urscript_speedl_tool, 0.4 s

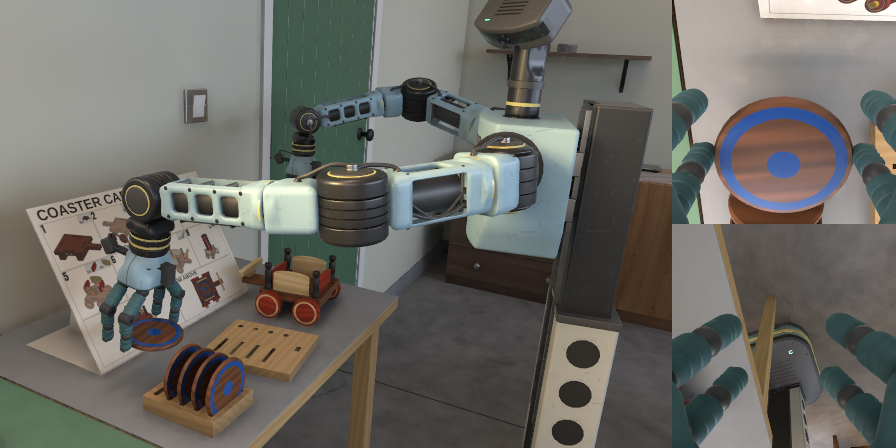R -71 375 1418, -1 100 1, 56 0 83, 47, tips 19 -32 131, 19 32 131, -19 31 131, -19 -31 131. L -288 426 813, -15 99 8, 44 0 90, 87, tips 19 51 131, 19 -51 131, -19 -52 131, -19 52 131. Base. Camera 533, 2 28 96, 100 -5 0

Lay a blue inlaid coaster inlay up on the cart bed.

speedl(in_tool([-0.001, 0.000, -0.001, 0.00, 0.00, 0.00]), a=5) # right
rq_move(148) # right
set_thumb([0.000, 0.000, 0.000]) # right
set_index([0.000, 0.000, 0.000]) # right
set_middle([0.000, 0.000, 0.000]) # right
set_ring([0.000, 0.000, 0.000]) # right
speedl(in_tool([-0.032, 0.207, -0.053, 0.07, -0.09, -0.53]), a=5) # left
rq_move(57) # left
set_thumb([0.000, 0.000, 0.000]) # left
set_index([0.000, 0.000, 0.000]) # left
set_middle([0.000, 0.000, 0.000]) # left
set_ring([0.000, 0.000, 0.000]) # left
set_base([0.000, 0.000, 0.000])
